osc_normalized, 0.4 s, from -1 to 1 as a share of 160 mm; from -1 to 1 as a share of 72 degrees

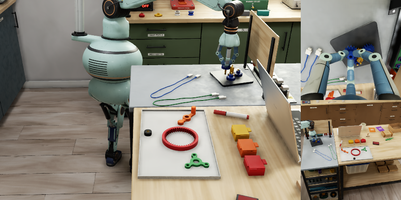R -184 -665 948, -3 1 -100, -23 -97 -1, 13, tips 0 -15 146, 13 7 145, -12 6 146. Base. Camera -1768 -1000 1621, 80 37 -48, 42 -91 0

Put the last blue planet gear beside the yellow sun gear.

[-0.002, -0.001, -0.102, 0.000, 0.000, 0.000, 1.00, 0.000, 0.000, 0.000, 0.000, 0.000, 0.000, 0.000, 0.000, 0.000, 0.000, 0.000, 0.000]
